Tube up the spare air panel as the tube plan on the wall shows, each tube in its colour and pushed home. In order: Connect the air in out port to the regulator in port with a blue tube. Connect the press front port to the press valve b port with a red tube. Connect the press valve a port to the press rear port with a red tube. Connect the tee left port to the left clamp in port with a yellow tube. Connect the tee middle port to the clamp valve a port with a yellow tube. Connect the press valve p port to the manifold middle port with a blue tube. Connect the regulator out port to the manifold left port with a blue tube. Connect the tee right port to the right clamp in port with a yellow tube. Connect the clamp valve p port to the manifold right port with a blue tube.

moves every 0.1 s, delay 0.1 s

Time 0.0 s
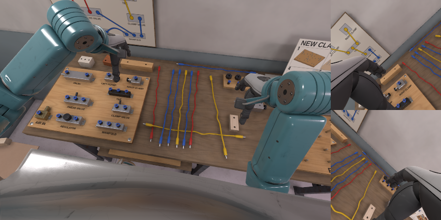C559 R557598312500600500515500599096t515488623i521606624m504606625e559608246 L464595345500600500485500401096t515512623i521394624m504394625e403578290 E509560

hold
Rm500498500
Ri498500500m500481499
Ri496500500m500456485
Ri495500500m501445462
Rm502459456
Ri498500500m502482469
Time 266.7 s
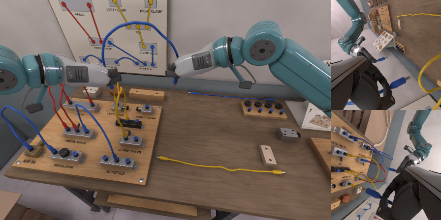C545 R508563350464555575410500457000t518537608i519552609m507545562e604562296 L462563343514547587401500515000t519461606i519449608m507455563e381557261 E493546

hold
Le504512501
Le509524502
Le514530503
Le516530503
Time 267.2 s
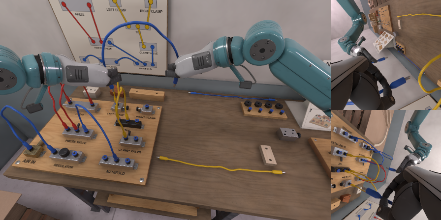C545 R508563350464555575410500457000t518537608i519552609m507545562e604562296 L462563343514547587401500516000t519461606i519449608m507455563e385565262 E493546

Le518530503
Le521530504
Le524530504
Le524526504
hold
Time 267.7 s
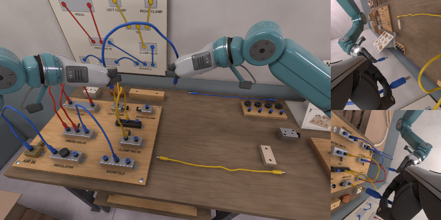C545 R508563350464555575410500457000t518537608i519552609m507545562e604562296 L462563343514547587401500516000t519461606i519449608m507455563e393578263 E493546

hold
hold
R497503496500498500500 L495503496
R493508492500496500500 L489506490
R487515484501493499500 L479511481500499501500e484507474
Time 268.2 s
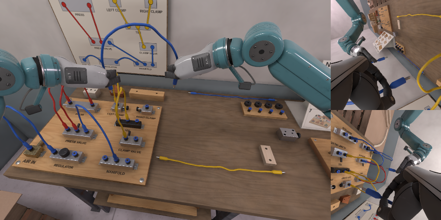C545 R506564348462555574411500455000t518537608i519552609m507545562e604563296 L460564342514547587401500515000t519461606i519449608m507455563e395582261 E493546

R481522478501489498500 L469515474e477507462
R476528471501486498500 L461519467e471504448
R473532467502484498500 L457522462500499501500
R472535464502483497500 L456523460
R471535464501482497500 L456523461500499502500e479491429
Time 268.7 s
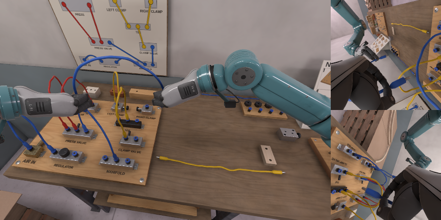C545 R495577335448555566423504437000t518537608i519552609m507545562e601568296 L443573326511547588401499514000t519461606i519449608m507455563e384583240 E493546

R471535465501483497500 L457525464e492496434
R471535466501483497500 L459528468500499502500e504505441
R471535466501483498500 L465535479e512512456
R472534466501483498500 L472542492500499501500
R475530470501485498500 L481549507500499501500
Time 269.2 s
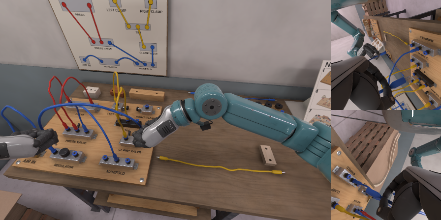C545 R478597314432556547449509414000t518537608i519552609m507545562e589580296 L422590310510547588401496513000t519461606i519449608m507455563e383585207 E493546

R479525475501487498500 L490553518
R485519482501491498500 L496549523
R490512488501494499500 L499542522
R495505495500497499500 L501530517
L501519512
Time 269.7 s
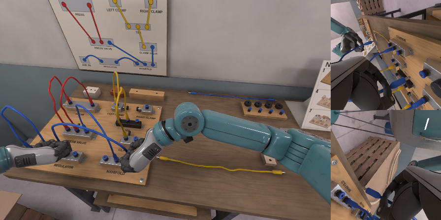C545 R471606305427557537463512408000t518537608i519552609m507545562e582583296 L419612319509546588401496513000t519461606i519449608m507455563e389593211 E493546

R500500500500500500500 L501509506
hold
hold
hold
hold
L500501501
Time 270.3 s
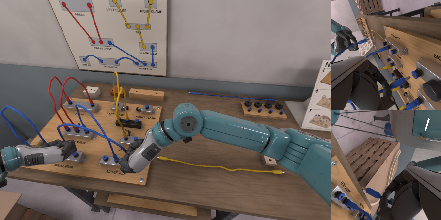C545 R471606305427557537463512408000t518537608i519552609m507545562e581583296 L419616322509547588401495512000t519461606i519449608m507455563e391595214 E493546

L500504501
L500506501
L501507501
L501506500
L500504500
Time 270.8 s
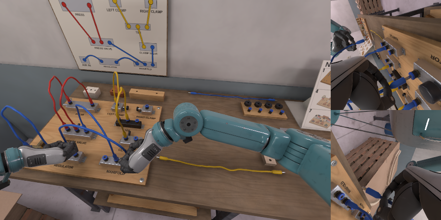C545 R471606305427557537463512408000t518537608i519552609m507545562e581583296 L420618322509547588401495512000t519461606i519449608m507455563e392596215 E493546

hold
L500501500
Lt502480487i505519485m500499499
Lt501484490i503516489m500499498
Lt501488493i503512492
L500502500t500489494i502511493
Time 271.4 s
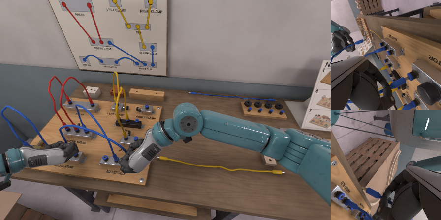C545 R471606305427557537463512408000t518537608i519552609m507545562e581583296 L419619322509547588401495512000t519462606i519449608m507454562e392596215 E493546

L499505499501499500500t501487493i503512492m500500501
L499507499502499500500t501485491i503514490
Lt502483489i504516488
L500508499t502481487i504518486
L500510499t502479485i505520484
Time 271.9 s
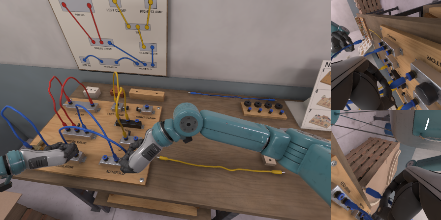C545 R471606305427557537463512408000t518537608i519552609m507545562e581583296 L419620322508545589401495511000t519462606i519449608m507454562e393597214 E493546

L500513498t503477484i506521482
L500516497i505521482
L500518497
hold
hold
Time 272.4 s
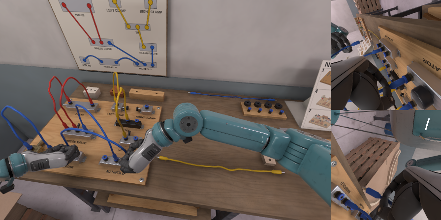C545 R471606305427557537463512408000t518537608i519552609m507545562e581584296 L419622322508544590401495511000t518461605i519449607m507454562e394598213 E493546

hold
hold
hold
L499505499499500500500
L500500500500500500500
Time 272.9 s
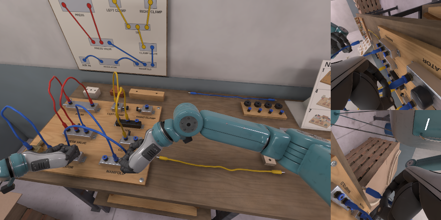C545 R471606305427557537463512408000t518537608i519552609m507545562e581584296 L419622322508544589401495511000t517461606i519449608m507454562e394598213 E493546

L500497500
R500499500 L499496500
Lt504479485i505520483
Lt503482489i504517487
L500498500t503480487i504519485
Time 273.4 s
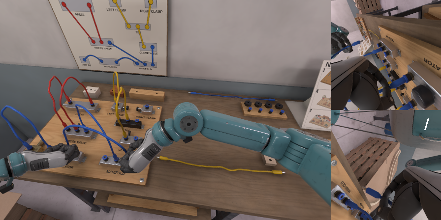C545 R471606305427557537463512408000t518537608i519552609m507545562e582583296 L419621322508544589401495511000t517461606i519449608m507454562e394598213 E493546

Lt504478485i505521483
Lt504477484i505522482
Lt504480486i505519484m500501501
Lt502491494i502507493m500500502
Lt500505501i499492499m500501506
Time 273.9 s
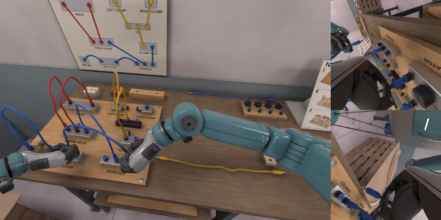C545 R471606305427557537463512408000t518537608i519552609m507545562e582583296 L419621322508544589401495511000t517461606i519449608m507455563e394598213 E493546

Lt500509501i498486500m499501507
Lt500511501i498486500
Li499491501
Lt500503500i500498501m500500502
Lt500499500i500501500m500500504
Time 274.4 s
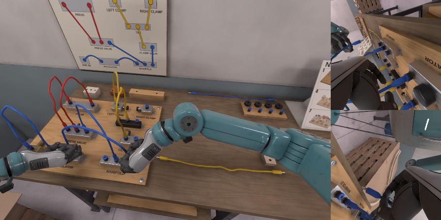C545 R471606305427557537463512408000t518537608i519552609m507545562e582583296 L419621322508544590401495511012t517472607i518434608m506456570e394598213 E493546

L499500496
L498497490
L496490484t500495500i500505500m500500501
L494480479499499500500
L492467479498499500500i500505500
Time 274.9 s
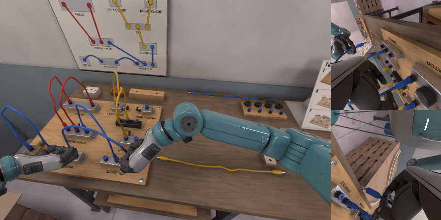C545 R471606305427557537463512408000t518537608i519552609m507545562e582583296 L418618317507544589401495511007t517469607i518437608m506456574e393596209 E493546

L490456483496499499500i500504500
L489449491495499499500t500499500
L489445498494499499500t500498500i500502500
R498500501 L489446506493499499500t500501499i500502499e472466519
R494501503 L490449516493499499500t501495496i502507496m500500498e471461528
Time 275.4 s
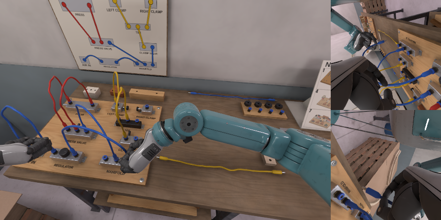C545 R471606305427557537463512408000t518537608i519552609m507545562e582583296 L413593311506552585400497509001t517465607i518442608m506456574e383584205 E493546

R488501505 L492455524494499499500t500501499i500501499m500500501
R482501508501500500500 L494463528495499499500t501496498i501504498m500500499e480461534
R479501510 L494469528496499499500t500501502i499497502m500500501e487467533
R473503512501500501500 L493470528496498499500t500499500i500501500e497485537
R464506516501500501500 L494469530496498499500t499501502i499497502m500500501e504496545
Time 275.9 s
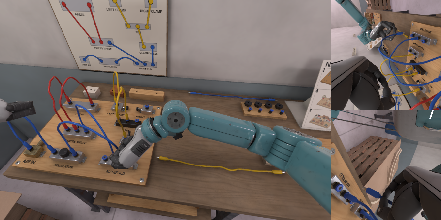C545 R461607309426557537463513408000t518537608i519552609m507545562e571583299 L408572325505561579400499506000t518463605i519444607m506457574e371564226 E493546

R462511517501500501500 L496473527496499500500
R466516516501500501500t501516490i503485489 L497480519t500501501
R475516511t502518488i504483487 L499487510499500500500
R483514506501500500500t502517489i504484488
R491510504t501513492i503487491
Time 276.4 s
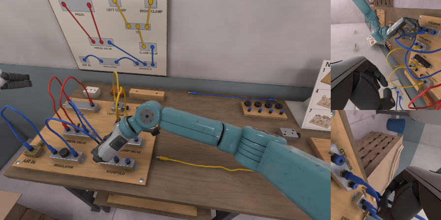C545 R446613315426555538463513408000t518538607i519552609m507545562e557584299 L407563333504565576400500506000t518464606i518443608m506456574e373563239 E493546

R496505502
hold
Rt501516490i503485489
Rt502518488i504483487
Rt502521486i504481485
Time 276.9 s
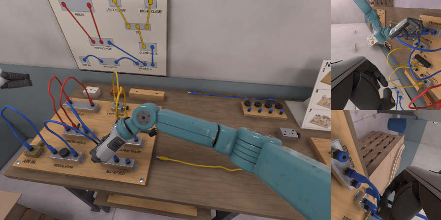C545 R444615316426555538463514408000t518538607i519552609m507545562e554585298 L407563333504565576400500506000t518464606i518443608m506456574e373563239 E493546

Rt503523484i505479483
R500502500t503525481i505477480
R500504500
R499506500
R499508500
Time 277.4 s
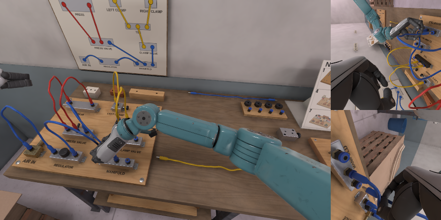C545 R445615316426555538463514408000t518538607i519552609m507545562e554585298 L407563333504565576400500506000t518464606i518443608m506456574e373563239 E493546

R500508500
R500507500
hold
hold
R501502500
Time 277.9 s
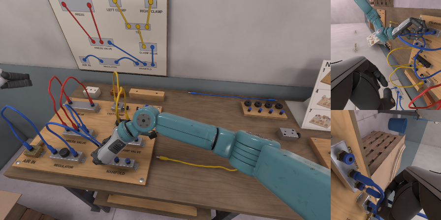C545 R444618316426555538463514408000t518538607i519552609m507545562e553586297 L407563333504565576400500506000t518464606i518443608m506456574e373563239 E493546

R501505500499500501500
R501508501
R501508501
R501507500
R501510500
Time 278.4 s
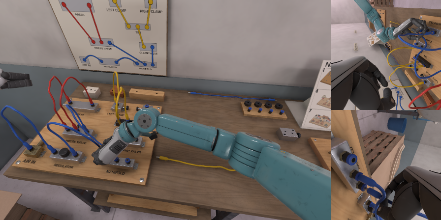C545 R444619316425554538463513408000t518538607i519552609m507545562e553587296 L407563333504565576400500506000t518464606i518443608m506456574e373563239 E493546

R502514500
R502517500
R503518500
R503518500
hold
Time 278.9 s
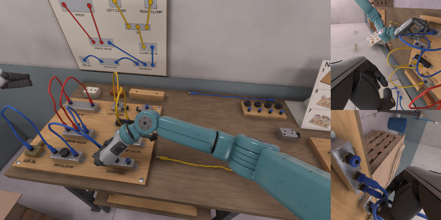C545 R444621316424553538463513408000t518538607i519552608m507545562e553588296 L407563333504564576400500506000t518464606i518443608m506456574e373563240 E493546

hold
hold
hold
hold
R501507500500500500500
R500501500
